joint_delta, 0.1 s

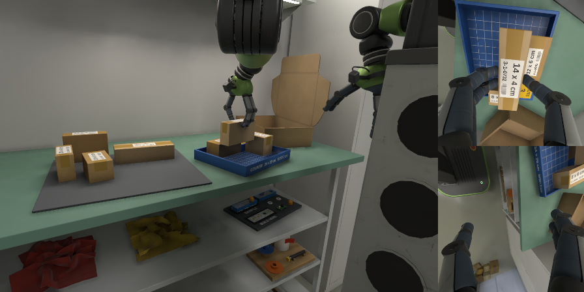R joints 2 -49 138 -1 -109 -2, 174 -224 179, 34 0 -94, 94 0 34, 126, tips 0 -75 146, 12 74 147, -12 74 147. L joints -43 8 88 -34 -75 -118, 460 -57 133, -2 -1 -100, 96 27 -2, 35, tips 0 25 145, 12 -26 146, -12 -26 147. Torso joints 840. Base. Camera -221 439 277, 82 -51 -27, -52 -85 4

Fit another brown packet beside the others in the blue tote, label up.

Ri500500500m500500500 L499504447491541530485t500495499i500505499m500506498
